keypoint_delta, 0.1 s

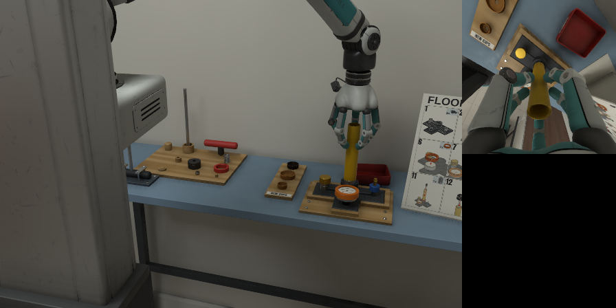R 301 432 1119, 0 100 0, 82 0 -57, 37, tips 0 -26 147, 25 -9 147, 16 21 147, -15 21 147, -25 -8 147. Base. Camera 1356, -1 38 92, 100 2 0

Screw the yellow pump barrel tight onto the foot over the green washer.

R500500500486500477514500522t500500500i500500499m500501500r500500500l500500500
